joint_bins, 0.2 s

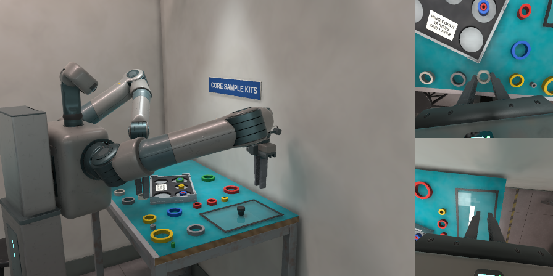R joints 123 54 -121 98 -72 83 -127, 600 -389 129, 0 0 -100, -26 -96 0, 22. L joints 120 3 -106 137 102 -59 128, 300 -25 65, 0 0 -100, 2 -100 0, 39. Torso joints 568. Camera -435 -1243 612, 65 73 -22, 74 -67 -1

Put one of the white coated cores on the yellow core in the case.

128 128 128 128 128 128 128 44 124 143 122 110 133 119 94 56 128
